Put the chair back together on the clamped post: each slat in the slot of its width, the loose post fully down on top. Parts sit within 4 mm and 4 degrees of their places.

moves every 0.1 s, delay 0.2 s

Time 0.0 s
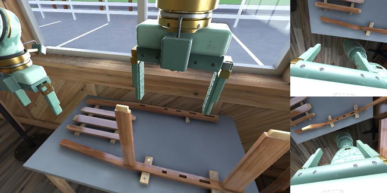C538 R512543298500600499595500467110e577498269 L426571325500600499594500466110e373537282 E519538

hold
R500496499e499494497 L500496499
R500489498e498483493 L500489499e500491499
R500481498e497475490 L500481499e500485500
R500478499e496474491 L500479498e501483500
R500481500e497477494 L500481499e501484500
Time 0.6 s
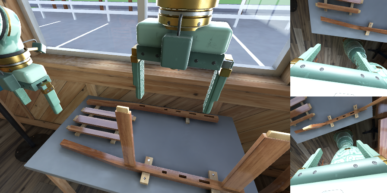C538 R512542299500600499595500468110e577497268 L426570326500600499594500467110e373538282 E519538

R500489501e499484496 L500489501e501493502
Le500500502
hold
hold
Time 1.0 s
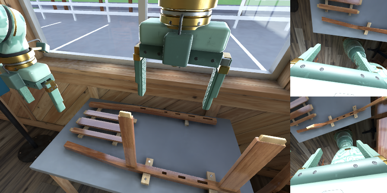C538 R513543301500600499595500467110e577495268 L427571328500600499594500467110e374539285 E519538

hold
hold
B501502497
B504506487
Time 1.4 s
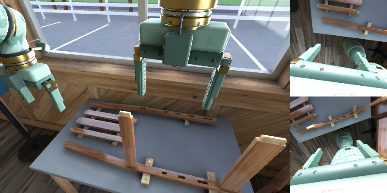C538 R513543301500600499595500467110e577495267 L427570328500600499594500467110e374539285 E519538

B510513472
B515520458
B519526446
B523530436
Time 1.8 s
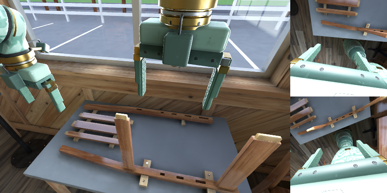C538 R513543301500600500595500467110e576495268 L427570328500600500594500467110e374539283 E519538

B526533429
B528535426
R501500501 B528535425
B527534427
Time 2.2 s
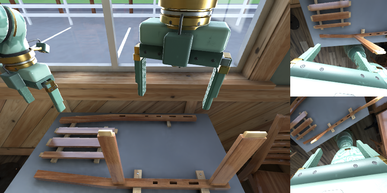C538 R513543301500600499595500467110e577495268 L427570328500600499594500467110e374539280 E519538

B524532432
B521528440
B517522452
B513517465
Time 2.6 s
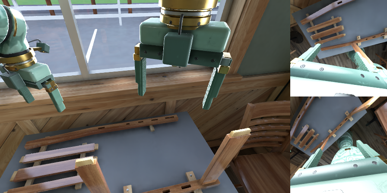C538 R513543301500600499595500467110e577495267 L427571328500600499594500467110e374539281 E519538

B507510479
hold
hold
hold
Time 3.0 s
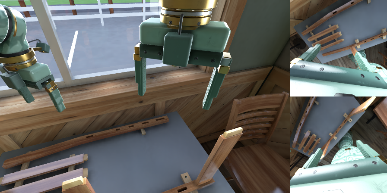C538 R513543301500600499595500467110e577494267 L427571328500600499594500467110e374539284 E519538

hold
hold
E499505
E497524
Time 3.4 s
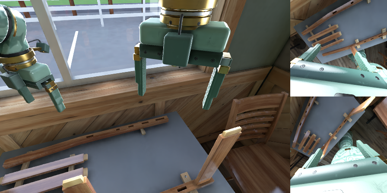C538 R513543301500600499595500467110e577495267 L427571328500600499594500467110e374539285 E519538

E494548
E492561
E493553
hold
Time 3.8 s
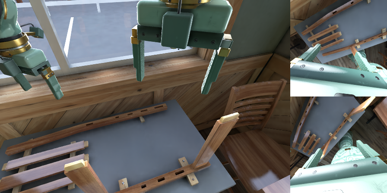C545 R512541303500600499595500469110e576492270 L426568328500600499595500468110e373537285 E518545

hold
hold
hold
hold
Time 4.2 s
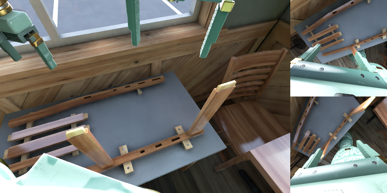C553 R511538305500600499596500471110e575489273 L424565328500600499595500470110e372534284 E517553

hold
R501500499 L501500499500500500465
R505501499500501501500 L502506500502499500500
R512503499500502503500 L504514501504497499500
R523507498501504506500 L508526504507495498500
R532509498501506508500 L511537507510493497500
